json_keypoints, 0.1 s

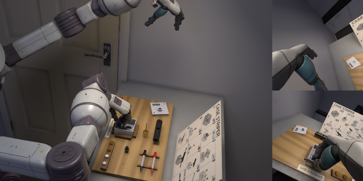R 723 0 91, -2 19 -98, 93 -35 -8, 4, tips 21 44 153, 33 67 153, 9 71 154. L 938 195 478, -16 34 -93, -99 -4 15, 119, tips 21 14 152, 30 -130 154, 6 -130 154. Base. Camera 548 -1090 1157, 17 76 -63, 98 -17 6
{"right": {"points": [724.8, -23.5, 208.6, 711.4, 4.1, 92.0, 734.2, -4.5, 89.9], "thumb": [21.3, 44.4, 153.0], "index": [33.2, 67.5, 153.2], "middle": [8.9, 71.1, 154.4]}, "left": {"points": [957.2, 154.1, 589.4, 869.6, 191.9, 488.7, 1006.8, 197.2, 467.3], "thumb": [21.4, 13.5, 151.9], "index": [29.9, -129.6, 153.6], "middle": [5.8, -130.1, 154.5]}, "base": [0.0, 0.0, 0.000]}

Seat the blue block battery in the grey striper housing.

{"right": {"points": [729.5, -23.5, 202.6, 712.5, 4.7, 86.4, 738.5, -5.1, 83.5], "thumb": [21.2, 44.4, 153.0], "index": [34.3, 73.8, 155.4], "middle": [9.0, 72.1, 154.7]}, "left": {"points": [958.6, 154.4, 588.5, 870.9, 192.1, 487.9, 1008.1, 197.4, 466.3]}, "base": [0.1, 0.0, 0.000]}
